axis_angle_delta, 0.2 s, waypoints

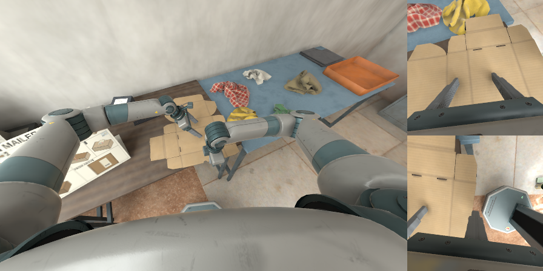R 381 -73 44, 6 1 -100, -99 -15 -6, 0. L 604 -18 19, 8 -51 -86, -99 -15 0, 99. Base. Head -6 57. Camera 123 -7 678, 54 -5 -84, -10 -100 0

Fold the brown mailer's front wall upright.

right position: -1.3 -0.1 -2.3; rotation: -0.23 0.97 0.00 3.1
left position: -0.1 0.2 -1.2; rotation: 0.99 0.12 -0.03 1.0; gripper: 9.9
base: 0.0 0.0 0.0
